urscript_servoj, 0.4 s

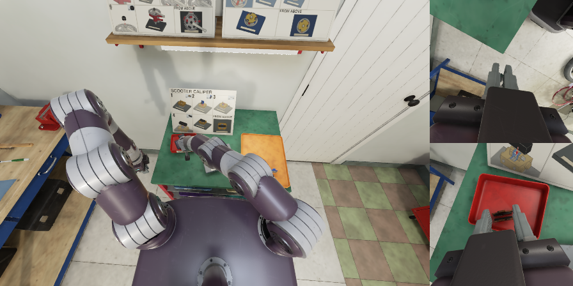R joints -44 77 27 34 -75 9 86, 549 230 86, 55 31 -77, 48 -88 -1, 40. L joints 35 35 33 104 -2 8 -105, 327 376 148, -1 0 -100, -95 -32 0, 10. Torso joints 917. Base. Camera 13 7 920, 54 2 -84, 4 -100 0
servoj([-0.7622, 1.3515, 0.4726, 0.6019, -1.3026, 0.1629, 1.5092]) # right
rq_move(145) # right
servoj([0.6076, 0.6182, 0.5741, 1.8127, -0.0279, 0.1381, -1.8301]) # left
rq_move(227) # left
set_torso([0.917])
set_base([0.000, 0.000, 0.0000])

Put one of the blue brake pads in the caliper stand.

servoj([-0.6948, 1.3175, -0.0974, 1.3832, -0.6361, 0.1059, 0.9098]) # right
rq_move(233) # left
set_base([0.000, 0.000, -0.0001])
